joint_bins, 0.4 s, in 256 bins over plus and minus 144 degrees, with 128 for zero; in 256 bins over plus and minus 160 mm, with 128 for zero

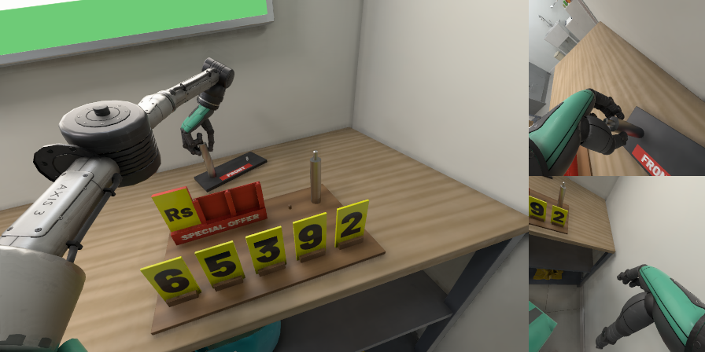R joints 102 118 -16 136 133 -96 27, 248 -291 274, 0 0 -100, 99 17 0, 96, tips 15 -12 123, 21 106 124, 4 106 125, -13 107 122, -28 104 102. L joints 124 35 -112 30 76 -113 115, 608 520 116, 3 -2 -100, 64 -77 4, 20, tips 15 -30 124, 24 -64 125, 6 -64 125, -10 -41 66, -21 -39 59. Torso joints 125. Base. Head 30 18. Camera 212 47 357, 70 48 -53, 48 -87 -14

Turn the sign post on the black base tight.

128 128 128 128 128 128 128 255 128 128 128 128 128 128 128 128 128 128 128 128 128 128 128 130 132 128 135 127 129 127 3 132 101 115 126 144 123 127 143 122 128 128 125 129 128 126 128 128 128 128 128 128
